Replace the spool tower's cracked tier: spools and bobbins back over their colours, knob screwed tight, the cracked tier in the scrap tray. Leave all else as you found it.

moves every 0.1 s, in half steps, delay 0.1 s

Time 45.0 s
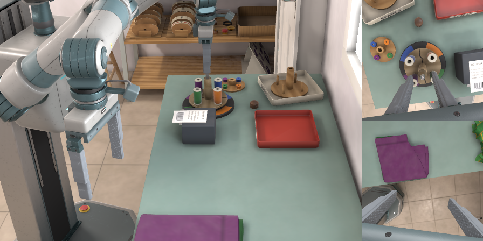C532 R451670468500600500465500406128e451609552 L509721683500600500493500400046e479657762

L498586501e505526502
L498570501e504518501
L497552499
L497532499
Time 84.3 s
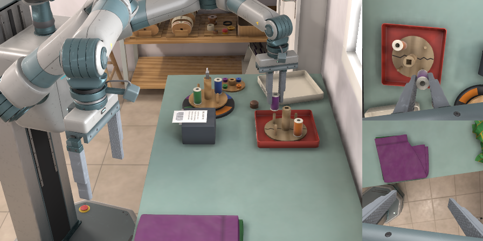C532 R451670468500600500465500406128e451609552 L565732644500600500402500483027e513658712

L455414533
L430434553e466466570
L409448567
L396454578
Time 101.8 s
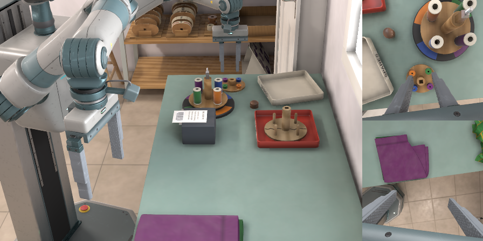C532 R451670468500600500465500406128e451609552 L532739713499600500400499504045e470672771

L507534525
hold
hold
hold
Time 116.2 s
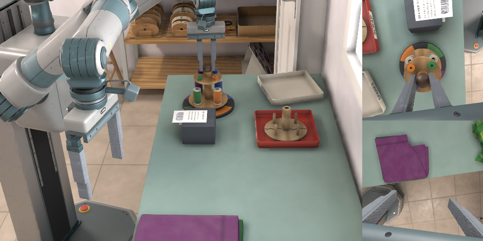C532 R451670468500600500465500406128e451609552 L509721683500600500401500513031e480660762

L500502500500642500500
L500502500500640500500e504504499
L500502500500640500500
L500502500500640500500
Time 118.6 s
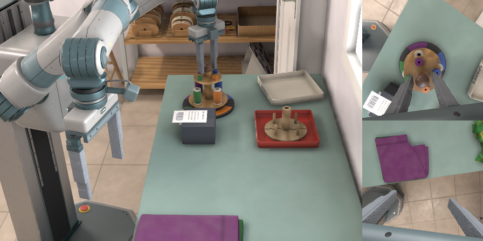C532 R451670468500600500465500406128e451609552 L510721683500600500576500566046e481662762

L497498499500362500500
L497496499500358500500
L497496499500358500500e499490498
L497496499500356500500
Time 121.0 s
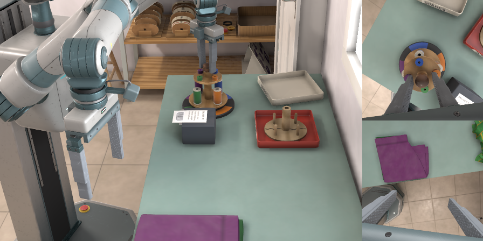C532 R451670468500600500465500406128e451609552 L510720683500600500570500428046e479657762

L496498499502464499500
hold
L497498499500498500460
L497498499500500500460
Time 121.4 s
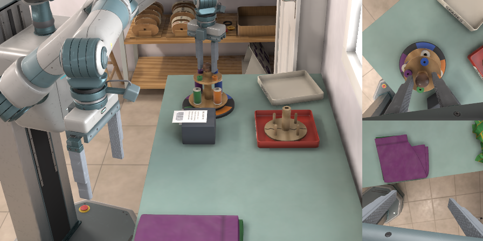C532 R451670468500600500465500406128e451609552 L509720683500600500585500447046e479655762

L497498499500500500460
L499498498500500500490
L499498498500524500490
L499498498499566498490
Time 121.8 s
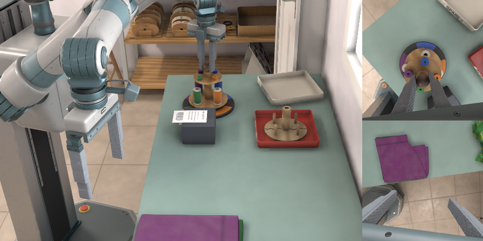C532 R451670468500600500465500406128e451609552 L509720683499600500585501447030e479655762

L499498498499606498500
L499498498499632498500
L499498498500642500500e504506499
L499498498500644500500
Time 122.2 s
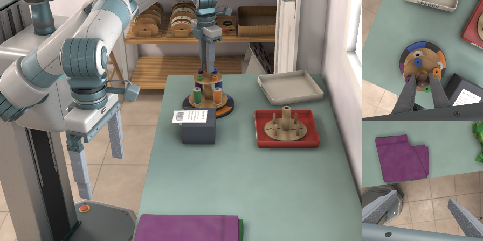C532 R451670468500600500465500406128e451609552 L509720683500600501544501410030e479657762

L499498498500644500500
L499498498500644500500e504504499
L499498498498644501500
L499498498498644501500
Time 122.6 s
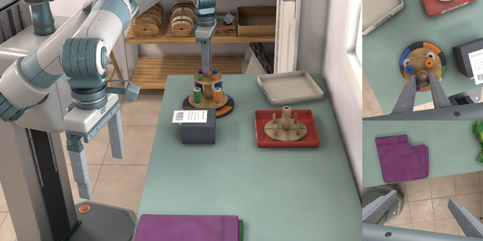C532 R451670468500600500465500406128e451609552 L509721683500600501466501406030e480658762

L499498498497644499500e500504500
L499498498498646501500
L499498498498646501500
L499498498498644501500
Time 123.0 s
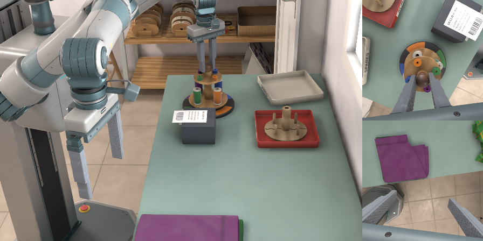C532 R451670468500600500465500406128e451609552 L509721683500600500409500459030e480659762

L499498498498644501500e503506497
L499498498500644500500
L499498498500644500500
L499498498500644500500e505504496
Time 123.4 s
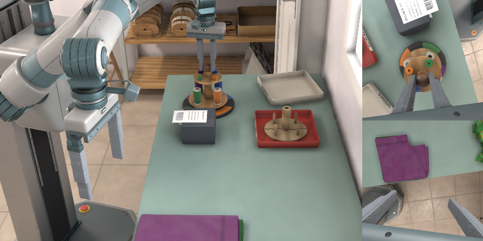C532 R451670468500600500465500406128e451609552 L509721683500600500404500527030e480660763

L499498498500644500500
L499498498500646500500
L499498498500646500500e505502496
L499498498500644500500
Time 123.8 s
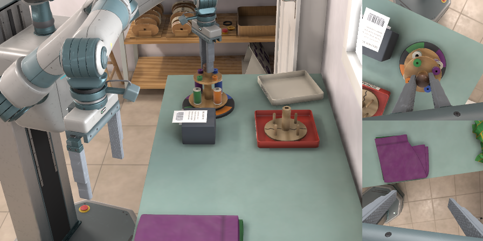C532 R451670468500600500465500406128e451609552 L509721683500600500462500592030e480661763

L499498498500644500500
L499498498499644498500e503500497
L499498498499644498500
L499498498499644498500
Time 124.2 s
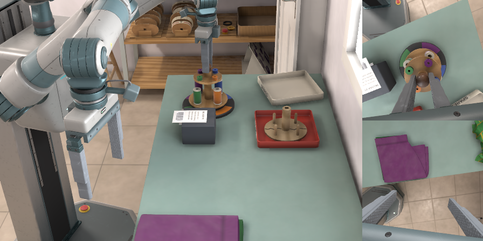C532 R451670468500600500465500406128e451609552 L509721683499600500530500595030e481662762

L499498498500622500500
L499498498500578500500
L499498498500538500500
hold
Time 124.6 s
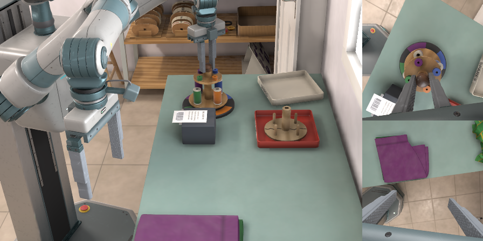C532 R451670468500600500465500406128e451609552 L509721683499600500585500553030e481662762

hold
hold
L499498498500502500516
hold
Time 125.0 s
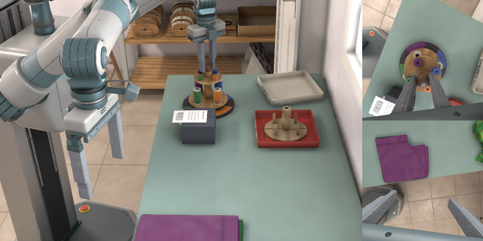C532 R451670468500600500465500406128e451609552 L509721683499600500587500550031e481662762

hold
hold
L496498499499492498500
L497498499499454498500
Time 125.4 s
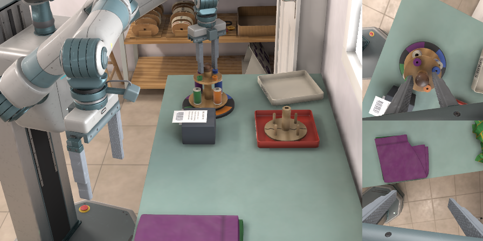C532 R451670468500600500465500406128e451609552 L510721683499600500587500549046e481662762

L497498499500412500500e500496500
L498498501500378500500
L497498499500364500500e499490498
L497498499500360500500
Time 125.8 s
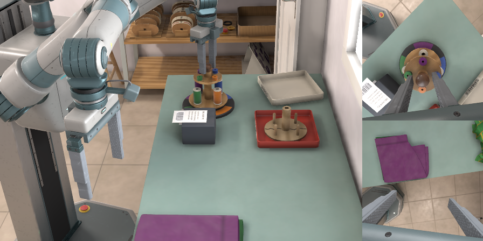C532 R451670468500600500465500406128e451609552 L510721683500600500555500584046e481662762

L497498499500358500500
L497496499500358500500e500494500
L497498499500356500500
L497498499500358500500
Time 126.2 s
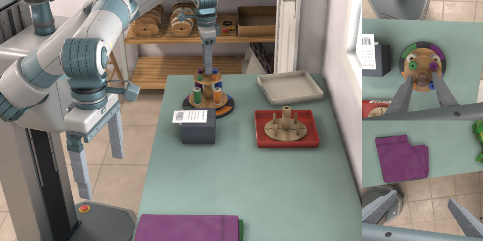C532 R451670468500600500465500406128e451609552 L510721683500600500479500598046e480661762

L497498499500358500500e499490498
L497498499500358500500
L497496499500356500500
L497498499500356500500
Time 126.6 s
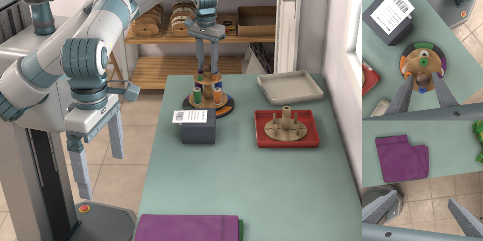C532 R451670468500600500465500406128e451609552 L510721683500600500415500553046e480660762

L497496499500356500500e501492497
L497498499500358500500
L497496499500358500500
L497498499500358500500e501494497
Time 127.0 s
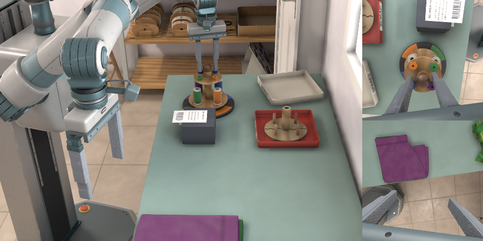C532 R451670468500600500465500406128e451609552 L510721683500600500403500476046e480659762

L497498499502358499500
L497498499502358499500
L497498499502358499500e501488497
L497498499500356500500
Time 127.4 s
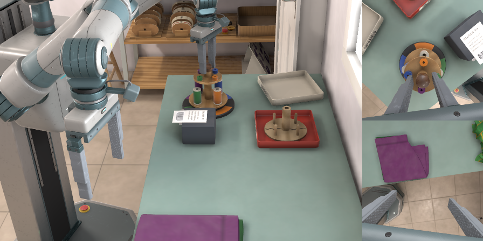C532 R451670468500600500465500406128e451609552 L510721683500600500450500414046e480659762

L497498499500356500500
L497498499500356500500
L498498501500358500500e501490496
L498498501502358499500
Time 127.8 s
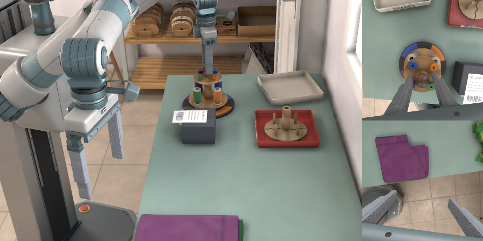C532 R451670468500600500465500406128e451609552 L510721683500600500528500404046e480658762

L497496499502364499500
L497496499500402500500
L497498499500444500500
L497498499
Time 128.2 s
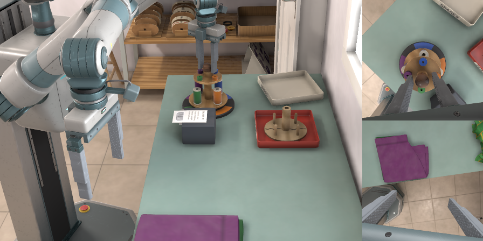C532 R451670468500600500465500406128e451609552 L510721683500600500582500443046e479656762

L497498499500494500460
L497498499500500500460
L497498499500500500460
L499498498499500498490
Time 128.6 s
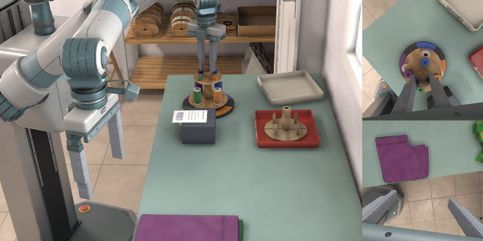C532 R451670468500600500465500406128e451609552 L509721683499600500585501448031e479657762

L499498498499508498490
L499498498499546498490
L499498498499588498500e502496495
L499498498499622498500
L499498498499636498500
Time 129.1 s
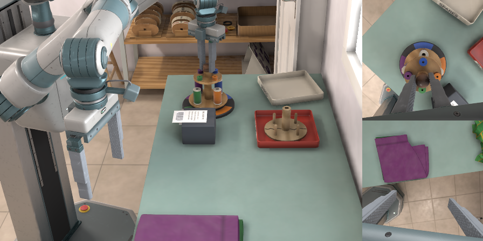C532 R451670468500600500465500406128e451609552 L509721683500600500573501432031e479657762

L499498498499642498500
L499498498499644498500
L499498498499644498500e502504499
L499498498500644500500
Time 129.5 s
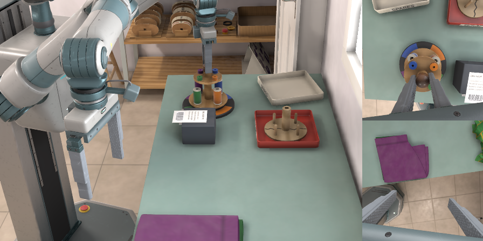C532 R451670468500600500465500406128e451609552 L509721683500600501505501400031e480658762

L499498498500642500500
L499498498498642501500
L499498498498642501500e502504499
L499498498498644501500
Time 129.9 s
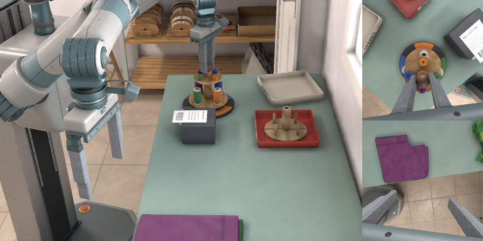C532 R451670468500600500465500406128e451609552 L509721683500600500439500421031e480659762

L499498498500644500500
L499498498500644500500
L499498498500642500500e504506499
L499498498500642500500
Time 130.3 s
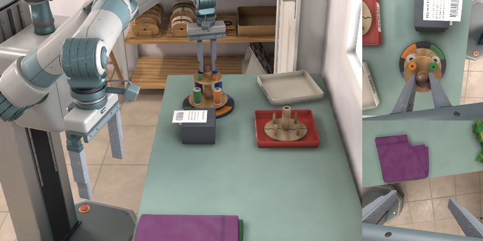C532 R451670468500600500465500406128e451609552 L509721683500600500400500499031e480660762

L499498498500642500500e502500499
L499498498500642500500
L499498498500642500500
L499498498500644500500
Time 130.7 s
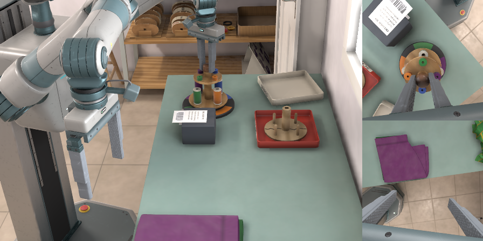C532 R451670468500600500465500406128e451609552 L509721683500600500422500563031e480660762

L499498498500644500500e503500497
L499498498500644500500
L499498498500642500500
L499498498500642500500
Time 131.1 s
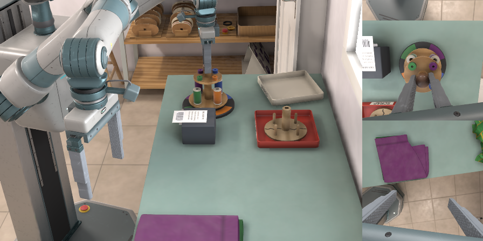C532 R451670468500600500465500406128e451609552 L509721683500600500502500600031e480661762

L499498498500642500500e505504496
L499498498500636500500
L499498498500598500500
L499498498500556500500
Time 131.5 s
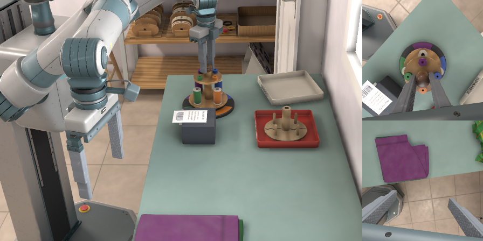C532 R451670468500600500465500406128e451609552 L509721683500600500572500569031e481662762

hold
hold
hold
hold
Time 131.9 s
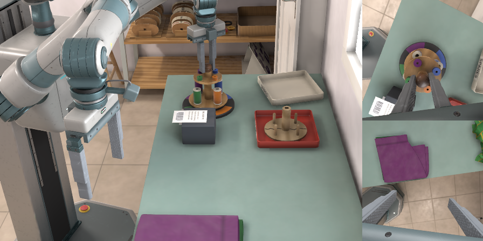C532 R451670468500600500465500406128e451609552 L509721683500600500587500549031e481662762

L499498498500498500515
hold
hold
hold
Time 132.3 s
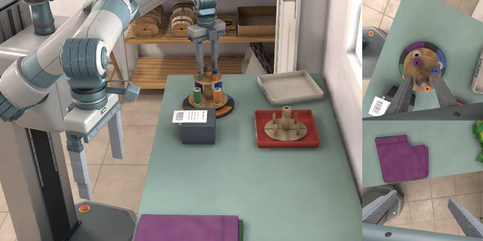C532 R451670468500600500465500406128e451609552 L510721683500600500587500549046e481662762

L497498499500476500500
L497498499500434500500
L497498499500394500500e501494497
L497498499500370500500
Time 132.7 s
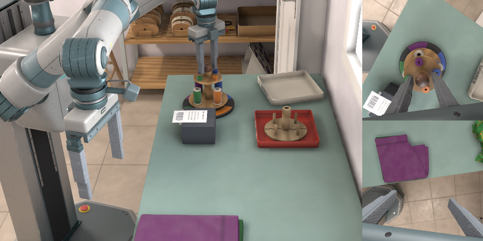C532 R451670468500600500465500406128e451609552 L510721683499600500576500565046e481663762

L497496499500360500500
L497498499500358500500e499490498
L497498499500356500500
L497498499500358500500
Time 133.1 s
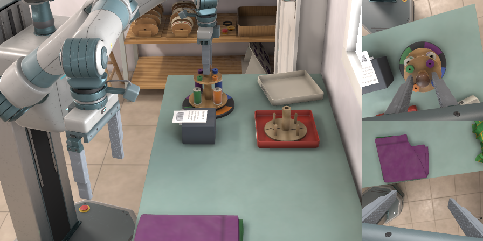C532 R451670468500600500465500406128e451609552 L510721683499600500519500598046e481662762

L497498499500358500500
L497498499500358500500e501496497
L497498499500356500500
L497496499500356500500
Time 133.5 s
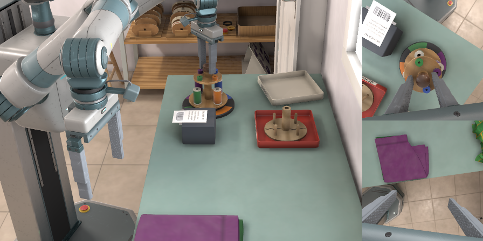C532 R451670468500600500465500406128e451609552 L510721683499600500435500576046e480661762

L497498499502358499500e500490500
L497498499502358499500
L497498499502358499500
L497496499500356500500
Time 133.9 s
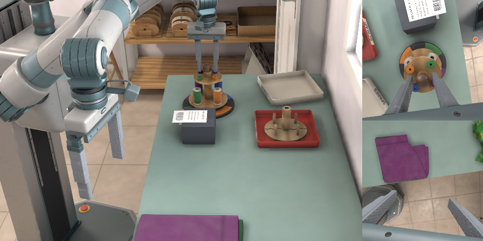C532 R451670468500600500465500406128e451609552 L510721683500600500400500506046e480660762

L498498501500356500500e499490498
L498498501499358498500
L497498499499358498500
L497498499500358500500
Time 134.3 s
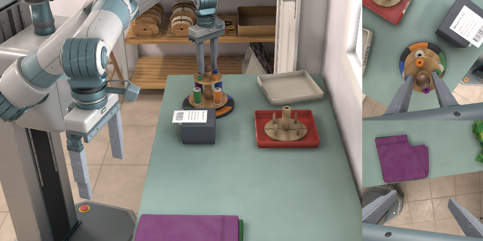C532 R451670468500600500465500406128e451609552 L510721683500600500427500432046e480659762

L497498499500356500500e501492497
L497498499500356500500
L497496499502358499500
L497496499500358500500
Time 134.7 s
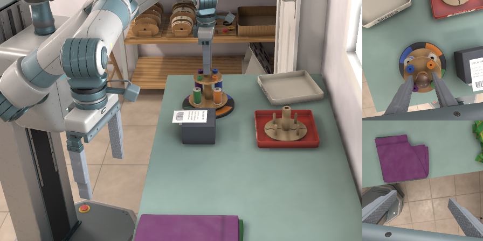C532 R451670468500600500465500406128e451609552 L510721683500600500498500400046e479658762

L497496499500358500500e502490495
L497498499500356500500
L497498499500380500500
L497498499500424500500
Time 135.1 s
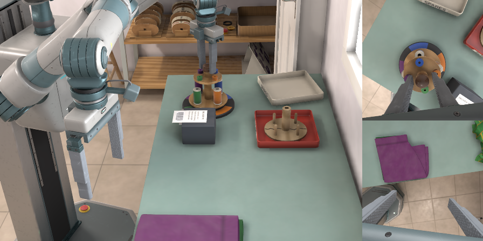C532 R451670468500600500465500406128e451609552 L510721683500600500563500422046e479657762

hold
hold
L497498499500498500460
L497498499500500500460
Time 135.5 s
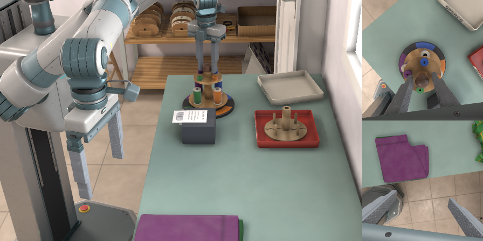C532 R451670468500600500465500406128e451609552 L510721683500600500585500447046e479657762

L497498499500500500465
hold
L499498498500524500500
L499498498500566500500e503498497
L499498498500606500500
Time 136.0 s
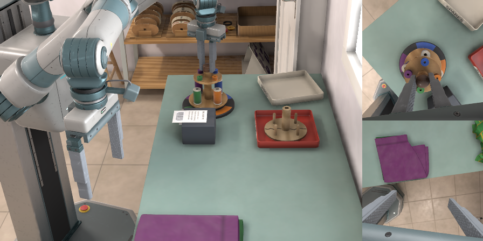C532 R451670468500600500465500406128e451609552 L509721683500600500584500445031e479657762

L499498498500632500500
L499498498500640500500e504504499
L499498498499644498500
L499498498499644498500
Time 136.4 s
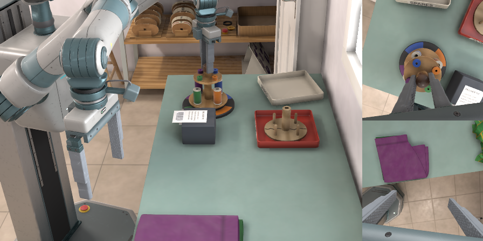C532 R451670468500600500465500406128e451609552 L509721683500600500535500406031e479658762

L499498498499646498500e502504499
L499498498499644498500
L499498498499644498500
L499498498499644498500e502504499
